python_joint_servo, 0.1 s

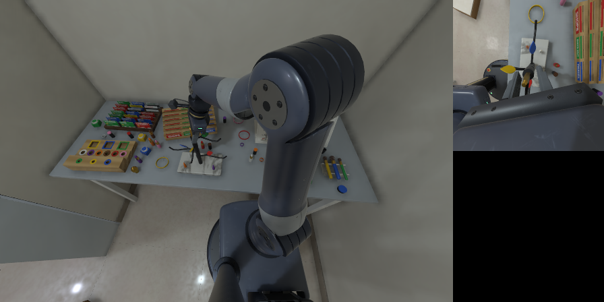R joints -31 25 90 20 62 -83, 398 285 250, -8 29 -95, 96 28 0, 34. Torso joints 510. Base. Camera 10 153 742, 54 -1 -84, -1 -100 0
arm.servo_j([-0.550, 0.429, 1.567, 0.340, 1.083, -1.455])
arm.gripper.move(0.034)
torso.move(0.510)
base.move(0.000, 0.000, 0.000)

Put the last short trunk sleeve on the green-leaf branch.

arm.servo_j([-0.536, 0.406, 1.544, 0.333, 1.130, -1.451])
